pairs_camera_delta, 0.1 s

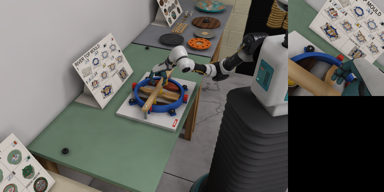R 81 -73 1468, 1 79 61, -92 -23 32, 38, tips 15 20 125, 24 73 126, 6 73 125, -10 41 65, -22 39 59. Base. Camera 970, -1 -79 -61

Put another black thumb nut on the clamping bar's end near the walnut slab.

position x=-1 y=-3 z=-1 grip=-1 thumb thumb_x=+0 thumb_y=+1 thumb_z=+0 index index_x=+0 index_y=+0 index_z=+0 middle middle_x=+1 middle_y=+0 middle_z=+0 ring ring_x=+0 ring_y=+0 ring_z=+1 little little_x=+0 little_y=+0 little_z=+0 | base forward=+0 left=+0 turn_left=+0.0
